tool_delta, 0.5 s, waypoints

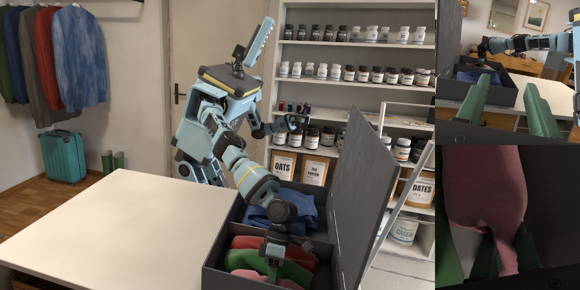R 164 627 587, -17 85 -49, -26 -52 -81, 17. L 453 403 1532, -43 -16 -89, -90 0 44, 40. Base. Camera 1467, 1 35 94, 100 -4 0

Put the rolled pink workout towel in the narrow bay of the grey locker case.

R500501496500500500520 L500500500 B500500500
